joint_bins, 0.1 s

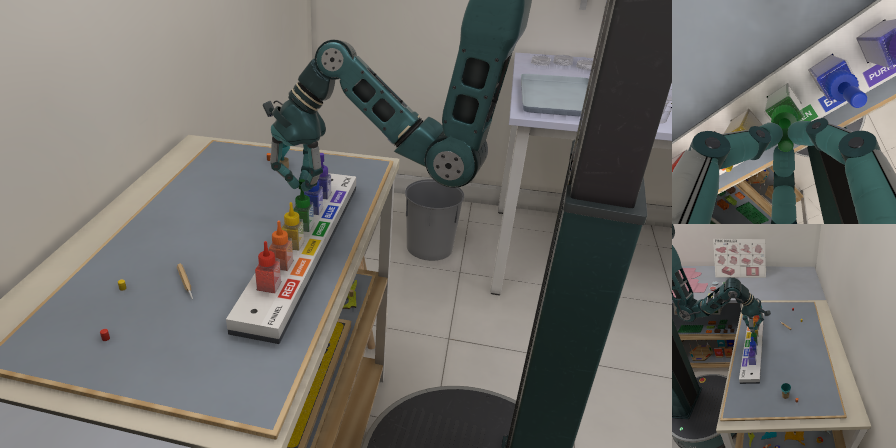R joints 6 0 128 23 -94 151, 404 10 147, 0 -1 -100, -85 -53 0, 8, tips 0 -11 152, 11 7 152, -12 7 152. Torso joints 751. Base. Camera -29 949 706, 30 -79 -54, -93 -36 -1

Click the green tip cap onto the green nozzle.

128 128 128 128 128 128 0 128 128 128 128 128 128 128 128 128 128 128 128 128
